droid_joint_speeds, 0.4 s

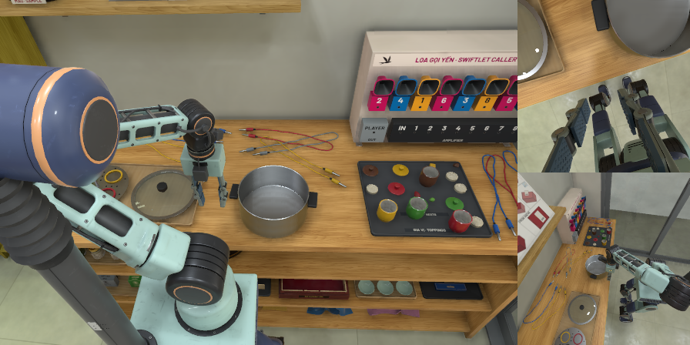R joints -86 51 -105 138 53 70 -47, 319 26 216, 1 -1 -100, -7 -100 1, 47. Torso joints 403. Base. Camera -320 -145 1006, 68 4 -73, 3 -100 -3

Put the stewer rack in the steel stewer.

[-0.13, 0.23, 0.34, -0.42, 0.27, 0.18, 0.65, 0.66, -0.007, 0.000, 0.000, 0.000]
